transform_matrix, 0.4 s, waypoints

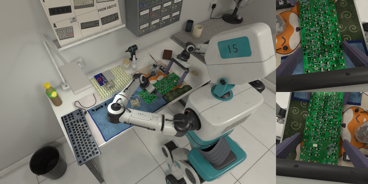R 474 -37 49, -6 44 -90, 99 13 0, 128. L 453 119 19, 7 -55 -83, -99 -13 0, 119. Base. Camera -220 591 1021, 56 -28 -78, -46 -89 -1
right matrix: -0.118 0.991 -0.061 0.474 0.890 0.133 0.437 -0.037 0.441 -0.003 -0.897 0.049; gripper: 0.128
left matrix: 0.109 -0.991 0.072 0.453 -0.823 -0.131 -0.553 0.119 0.558 0.001 -0.830 0.019; gripper: 0.119
base: 0.000 0.000 0.000

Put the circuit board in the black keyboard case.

right matrix: -0.129 0.990 -0.051 0.486 0.886 0.138 0.443 -0.137 0.446 0.012 -0.895 0.076
left matrix: 0.110 -0.991 0.072 0.453 -0.821 -0.131 -0.556 0.119 0.560 0.001 -0.828 0.028; gripper: 0.105
